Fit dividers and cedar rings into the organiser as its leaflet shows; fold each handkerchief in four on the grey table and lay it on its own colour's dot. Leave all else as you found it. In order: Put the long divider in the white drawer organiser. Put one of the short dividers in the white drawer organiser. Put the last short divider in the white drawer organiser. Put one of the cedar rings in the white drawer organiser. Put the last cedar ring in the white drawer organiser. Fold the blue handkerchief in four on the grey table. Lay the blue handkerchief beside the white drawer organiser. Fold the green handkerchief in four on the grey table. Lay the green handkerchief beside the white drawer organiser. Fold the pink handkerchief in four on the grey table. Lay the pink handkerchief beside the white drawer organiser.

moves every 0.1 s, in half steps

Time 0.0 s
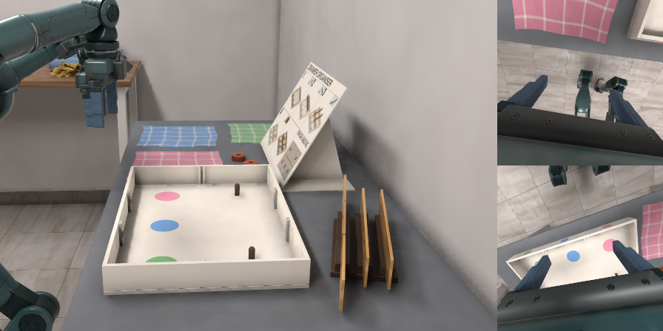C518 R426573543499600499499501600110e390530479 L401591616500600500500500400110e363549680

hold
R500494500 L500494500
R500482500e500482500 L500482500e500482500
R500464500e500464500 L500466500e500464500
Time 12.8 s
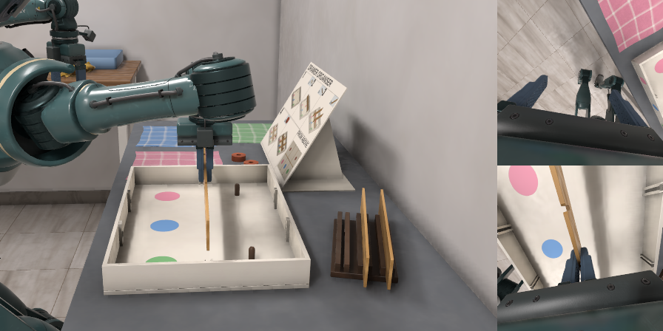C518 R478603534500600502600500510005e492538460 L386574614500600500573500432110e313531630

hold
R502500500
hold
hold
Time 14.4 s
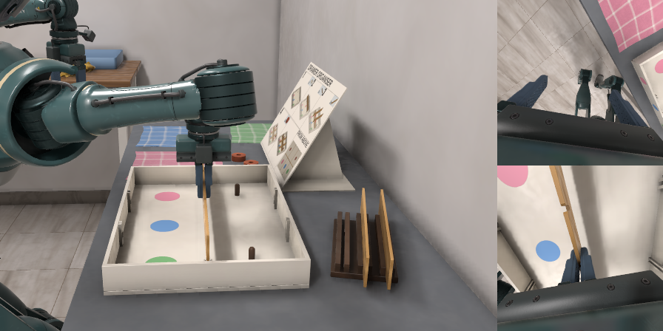C518 R478612532500600499599500511005e493541461 L385574614500600500573499432110e313531630

R502534500
R502534500
R502528500
R502524500502500498500
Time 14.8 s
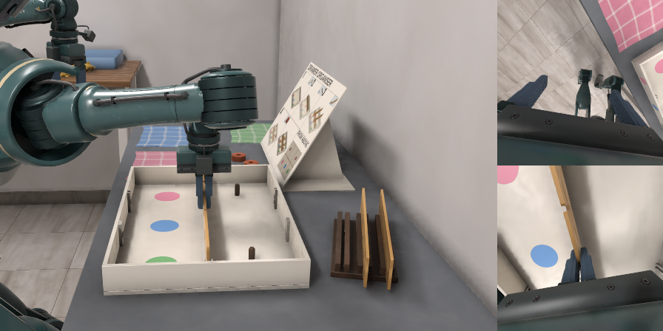C518 R478618532500600498599500511005e494543462 L385574614500600500573499432110e313531630

R502524500
R502522500502500500500
R502516498
hold
hold
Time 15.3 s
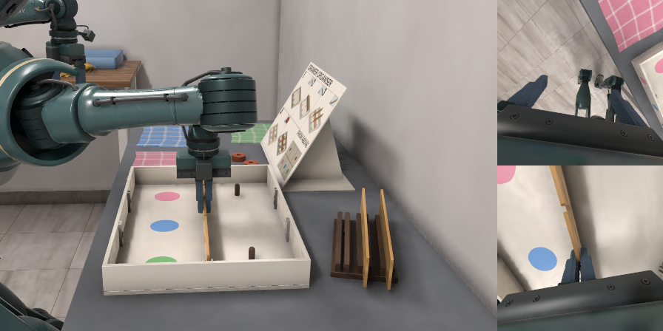C518 R478619533500600500599500511005e494544462 L385574614500600500573499432110e313531630

hold
R502510498498500500529
R502504498
Re500492504
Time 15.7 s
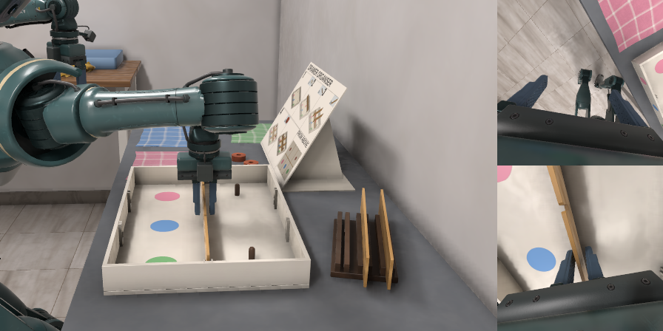C518 R478620532500600500599500511024e494544462 L386574614500600500573500432110e313531630

hold
hold
hold
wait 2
R500478500
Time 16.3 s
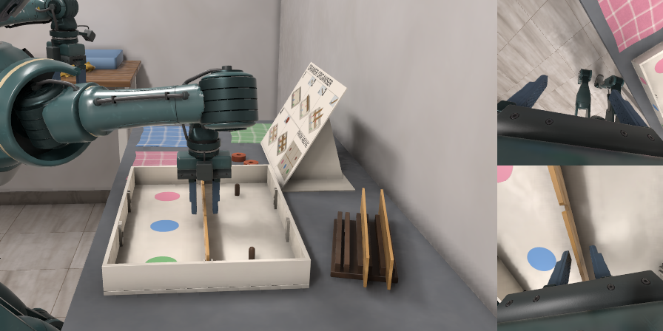C518 R478620532500600499599500511034e494543463 L385574614500600500573500432110e313531630

R500452500
R508428496
R525418487500502500500
R560438467500506500500
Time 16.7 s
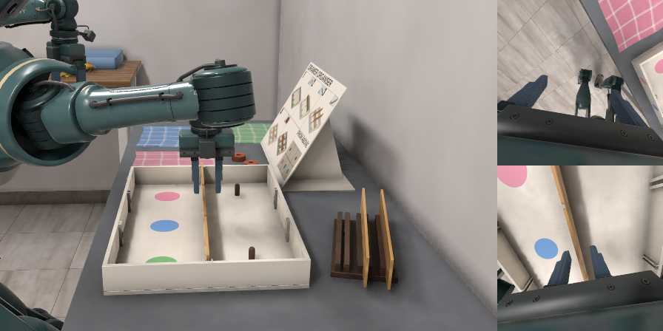C518 R481606531500600500599500510034e492540458 L385574614500600500573499432110e313531630

R592464448500510500500
R609482439500512500500e478522443
R613490437500512500500e480516455
R613492437498510500500
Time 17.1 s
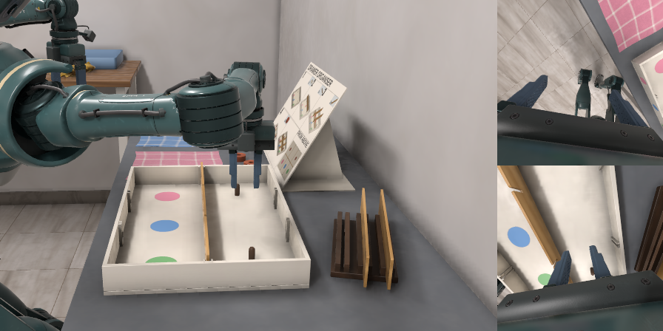C518 R503600519500600500600500502034e488544445 L385574614500600500573499432110e313531630

R615492437498510500500
R615492437500512498500
R613492439500512498500
R615492437498510498500
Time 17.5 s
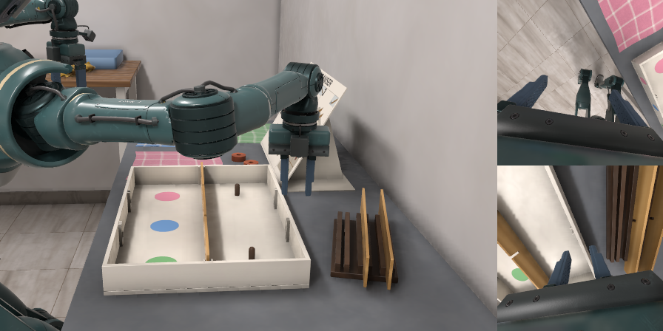C518 R528598505499600500600501494034e487547443 L385574614500600500573499432110e313531630

R613492439498510498500
R605492443500510498500e515484531
R592492450500510498500e514478537
R572494463498508496500e516486537
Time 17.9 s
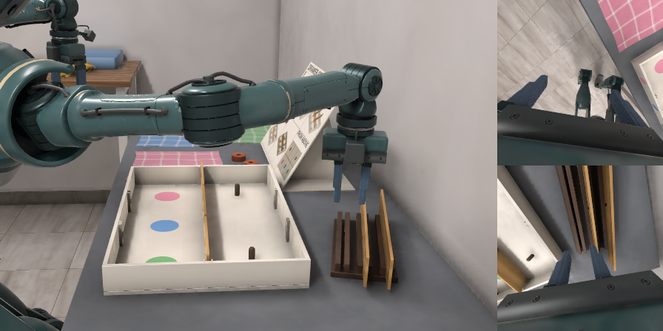C518 R550596493499600501599501486034e489544449 L386574614500600500573500432110e313531630

R549496476e511492528
R525500489
hold
hold
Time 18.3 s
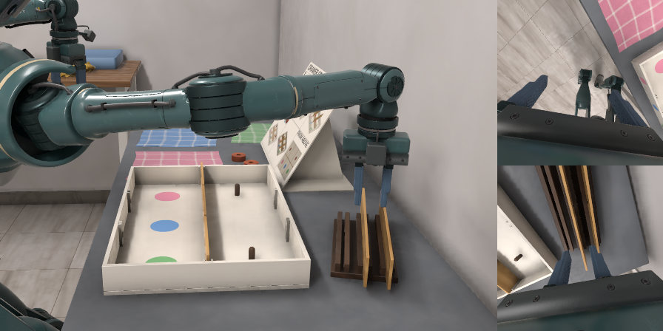C518 R556596489500600500599500485034e491543453 L385574614500600500573500432110e313531630

hold
R503516516500502500500
R507536532
R508554548
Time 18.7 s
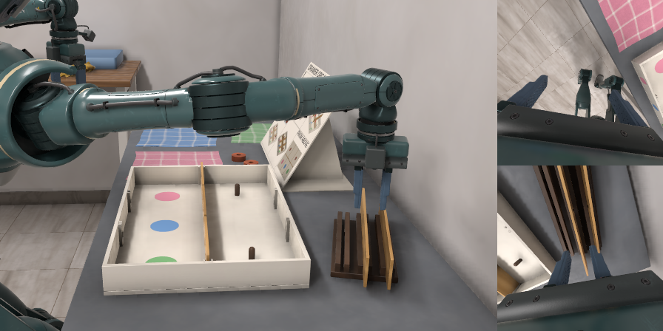C518 R557600493500600500599500484034e492543456 L385574614500600500573500432110e313531630

R510564556500500502500
R506564544
R505558526
R503550512
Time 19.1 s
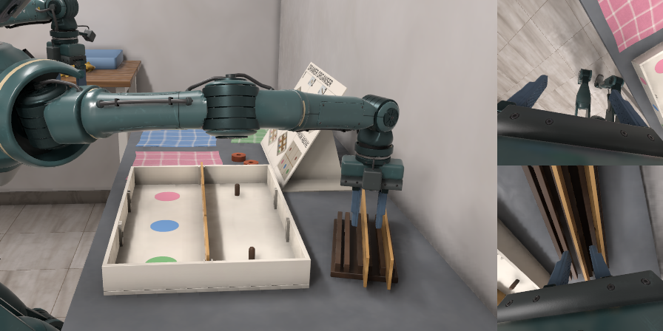C518 R559613502499600499599501484034e495547465 L386574614500600500573500432110e313531630

R500540504
R500524500
R500508500
hold
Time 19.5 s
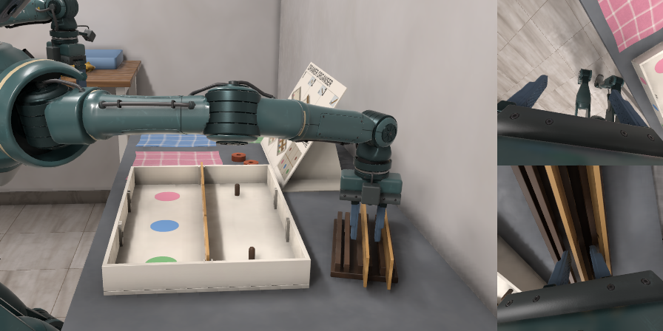C518 R559619503499600499599501484034e495549466 L386574614500600500573500432110e313531630

hold
R500500500500500500466
hold
hold
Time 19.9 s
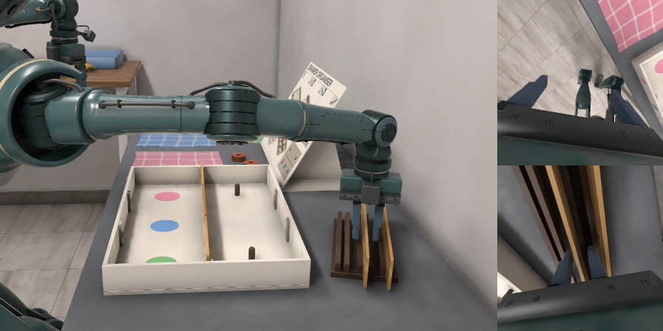C518 R559619503499600500599501484022e495549466 L385574614500600500573500432110e313531630

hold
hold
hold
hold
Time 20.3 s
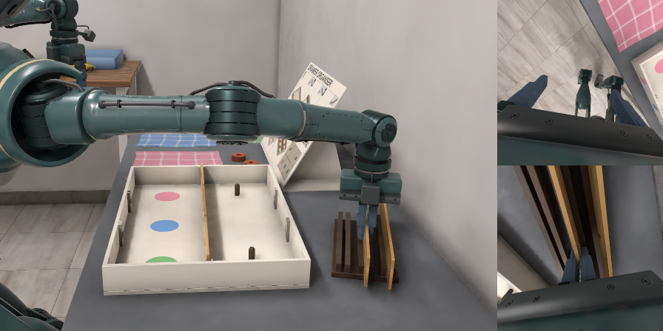C518 R558619503499600500599501484005e495549466 L385574614500600500573500432110e313531630

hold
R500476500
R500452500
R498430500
